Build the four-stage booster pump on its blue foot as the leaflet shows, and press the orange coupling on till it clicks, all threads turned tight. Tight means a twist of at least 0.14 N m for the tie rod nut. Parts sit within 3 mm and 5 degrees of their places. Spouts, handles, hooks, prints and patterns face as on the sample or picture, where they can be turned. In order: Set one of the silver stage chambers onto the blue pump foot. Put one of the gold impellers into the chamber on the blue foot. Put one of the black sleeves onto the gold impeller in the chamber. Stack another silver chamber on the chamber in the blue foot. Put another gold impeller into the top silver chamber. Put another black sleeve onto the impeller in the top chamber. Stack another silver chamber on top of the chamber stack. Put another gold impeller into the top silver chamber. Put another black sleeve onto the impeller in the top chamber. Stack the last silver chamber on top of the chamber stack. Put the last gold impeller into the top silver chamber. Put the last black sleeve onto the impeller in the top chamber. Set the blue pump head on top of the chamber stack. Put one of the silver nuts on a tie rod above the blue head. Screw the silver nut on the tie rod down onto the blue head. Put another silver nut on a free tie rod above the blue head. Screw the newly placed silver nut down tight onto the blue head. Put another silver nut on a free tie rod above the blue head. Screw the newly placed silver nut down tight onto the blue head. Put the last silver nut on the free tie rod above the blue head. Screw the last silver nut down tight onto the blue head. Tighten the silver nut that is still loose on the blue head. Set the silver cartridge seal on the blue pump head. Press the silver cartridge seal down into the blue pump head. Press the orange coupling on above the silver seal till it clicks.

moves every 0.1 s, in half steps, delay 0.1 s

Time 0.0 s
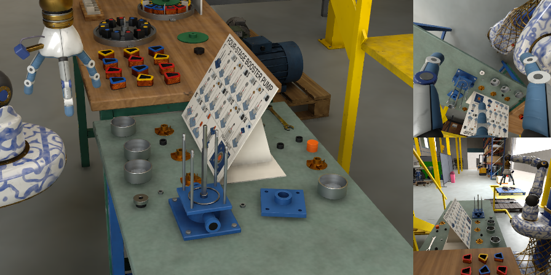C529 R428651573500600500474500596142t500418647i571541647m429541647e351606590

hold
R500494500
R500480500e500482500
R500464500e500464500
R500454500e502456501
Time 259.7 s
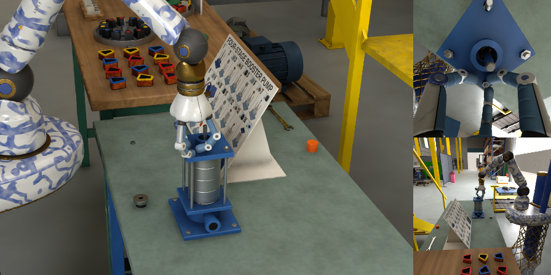C529 R493692585501600500550499413020t500484632i516508633m487515633e429587614

R509500457t500499500m498496500
R531502468i493503498m499498500
R539500493i493503498
R535498526i498501499
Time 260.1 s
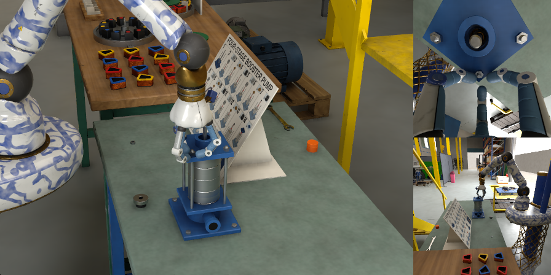C529 R494692579500600500550500413021t500479634i516508633m485508633e431589612

R532502546t500505498
R507504545t500507497
R467500526t500502499
R454498505m501496499
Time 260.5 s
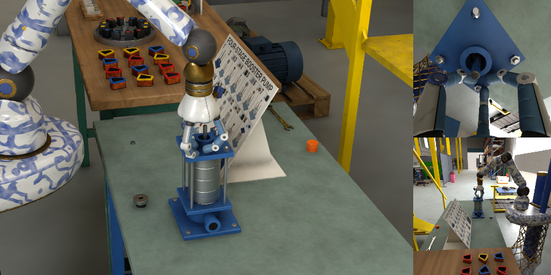C529 R497692586501600499550499413021t500483632i515508632m487517633e432589614

R457500482m497490499
R481498470m497487498
R507500464t500499501m499495500
R516502485i492503498m499499500
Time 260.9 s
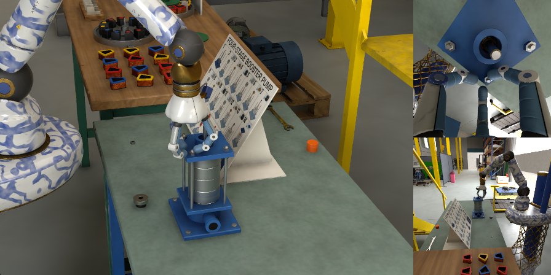C529 R492692583501600500550499413022t500483632i522506634m485509632e428587613

R515502512500498500500i496502498
R511502517500486500500t500502499i497499498m503499498
R504502506500476500500t500502500i499499500m501500500
R498502499500484500500t500502499i498498499m502499499
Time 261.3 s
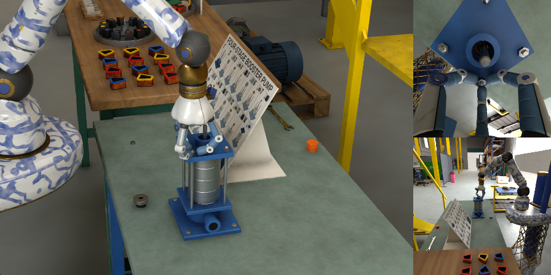C529 R495693583500600500556500417017t500483632i514509632m486508632e431589613

R498500499500494500500t500503498i496497498m504498498
Rt500499500i500500501m500500501
Rt500499501
R500500500500494500500
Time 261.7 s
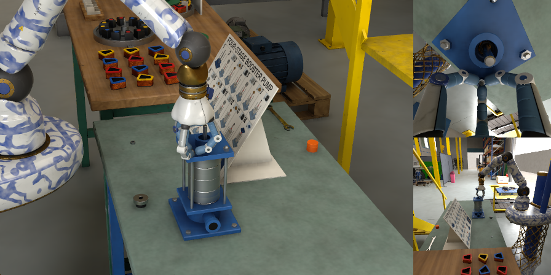C529 R495693583500600500560500420013t500485632i512507631m488507631e431589612

R500500500500462500500
R500500500500434500500
R500498500500450500500
hold
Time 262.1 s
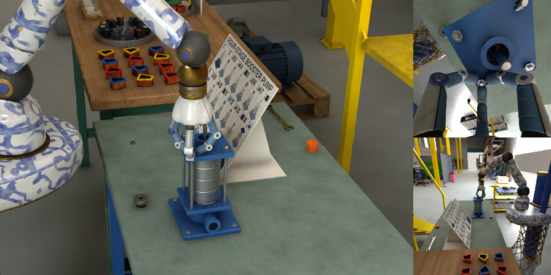C529 R495693583500600500582499442015t500484633i513508633m487508633e431588611

hold
R500500500500500500500
Rt500503500i498499500m502499500
Rt500505500i496497500m504498500
Rt500505500
Rt500499500i496497500m504497500
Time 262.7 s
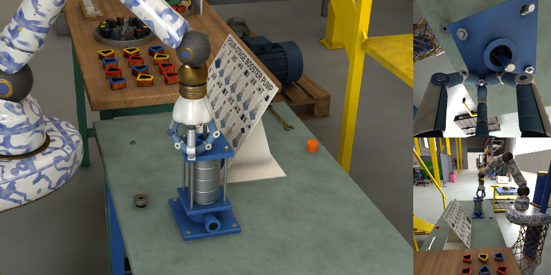C529 R495693583500600500584500445012t500486633i512507633m488507633e430588611

Rt500503497i495497496m505497496
Rt500511492i486493488m514492488
Rt500518486i479489479m521488479
Rt500519486i478488477m522487477
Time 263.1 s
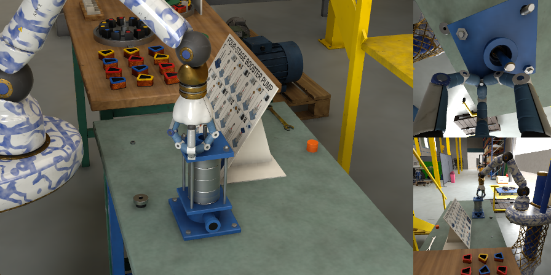C529 R495693583500600500584500445009t500487632i510506633m489506633e430588611

Rt500518486
Rm523487477
Ri480486478
hold
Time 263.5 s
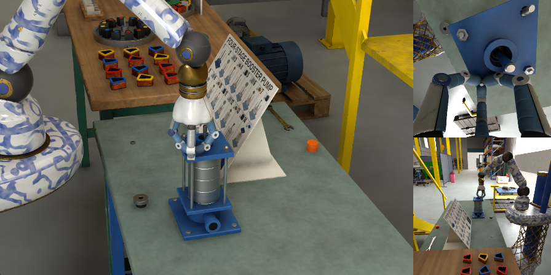C529 R495693583500600500584500445008t500488632i509507632m489505633e430588611

hold
R499500497501522498500
R499500497501542498500
R500500500500550500500
R500500500500550500500
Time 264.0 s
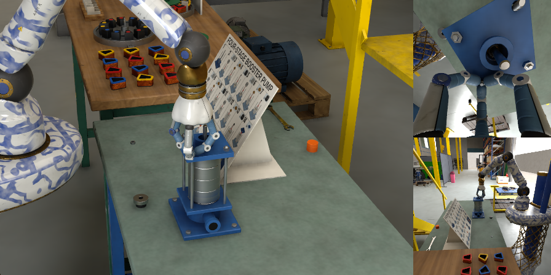C529 R495693583501600500575499433008t500488632i509507632m489505633e430588611

R500500500500550500500
R498500499500550500500
R498500499500550500500
R498500499500550500500
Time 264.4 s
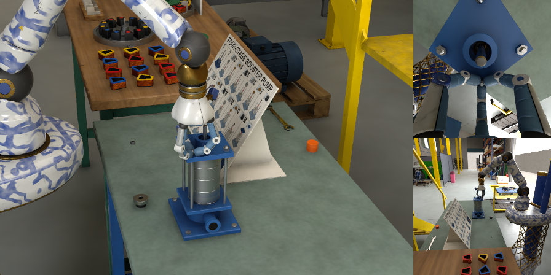C529 R495693583501600500545499410008t500488632i509507632m489505633e431589613

R500500500500550500500
R500500500500546500500i480485478m524488477
R500500500500528500500
R500500500500510500500
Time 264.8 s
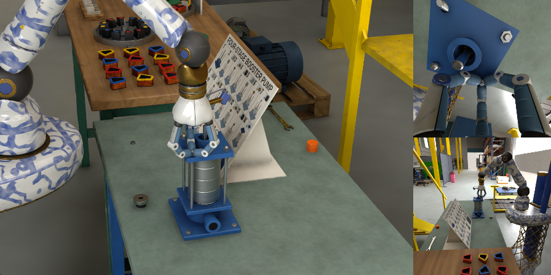C529 R495693583501600500510500400008t500488632i509507632m489506633e432589616

hold
hold
Rt500509494i488491490m513493490
Rt500499500i499500500m501500500
Ri501500500m499500500
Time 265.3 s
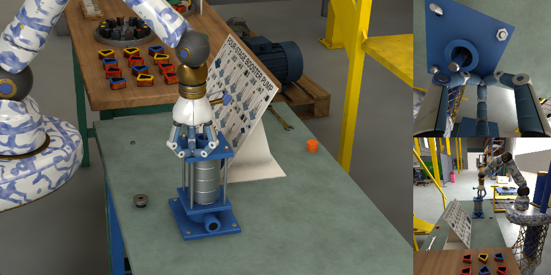C529 R495693583501600500506500400008t500488632i510506633m489506633e432589616

Rt500498500i502501500m498501500
Rt500498500i502501500m498501500
Rt500497500i502502500m498502500
Rt500496500i503502500m497502500
Rt500498500
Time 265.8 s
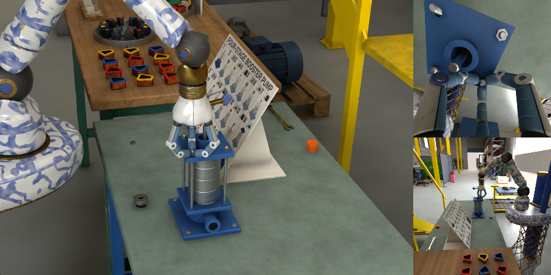C529 R495693583501600500505500400014t500485632i512508633m487508633e432589616

Rt500498500
hold
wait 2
R500484500
R500464500
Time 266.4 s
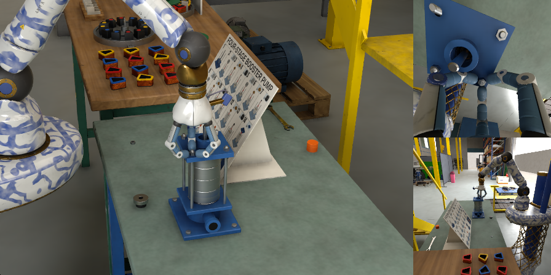C529 R495692583501600500505500400019t500482632i514509633m485509633e432589616

R496438505500498500500i501500500
R493422514500494500500t500498500i503501500m498501500
R484422539500484500500
R475436563499472502500
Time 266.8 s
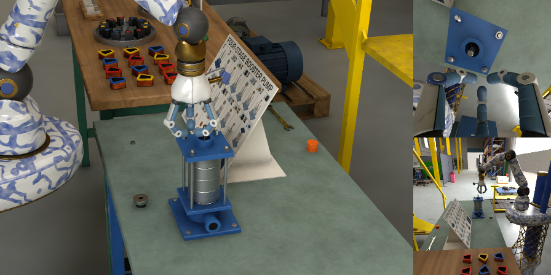C529 R494678586502600500509499400021t500481632i516510633m484509633e425586616

R468462578499466502500
R466488583501464503500
R465506585501462503500
R465516585501462503500
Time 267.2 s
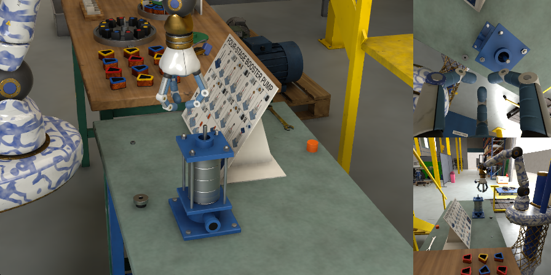C529 R487672603501600499534499406024t500480632i517510633m483510633e412581618

R464524587502462501500
R464532587500462500500
R463544584500462500500
R463552584502462501500
